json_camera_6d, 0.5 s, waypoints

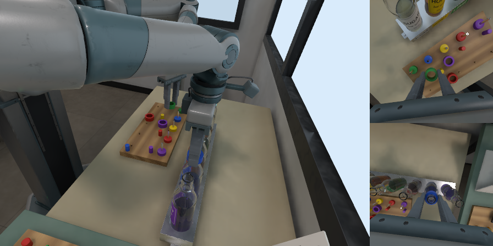R 26 80 509, -10 81 58, -24 55 -80, 40. L -63 -85 906, -10 81 58, -64 40 -66, 39. Base. Camera 559, 9 -81 -59
{"right": {"position": [0.026, 0.080, 0.509], "rotation": [0.966, 0.217, -0.138, -0.238, 0.549, -0.801], "gripper": 0.040}, "left": {"position": [-0.063, -0.085, 0.906], "rotation": [0.763, 0.437, -0.476, -0.639, 0.400, -0.657], "gripper": 0.039}, "base": [0.000, 0.000, 0.000]}

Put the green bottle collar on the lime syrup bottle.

{"right": {"position": [0.026, 0.059, 0.493], "rotation": [0.966, 0.217, -0.143, -0.242, 0.551, -0.799], "gripper": 0.055}, "left": {"position": [0.003, -0.079, 0.743], "rotation": [0.902, 0.320, -0.290, -0.420, 0.495, -0.760], "gripper": 0.029}, "base": [0.001, 0.000, 0.000]}
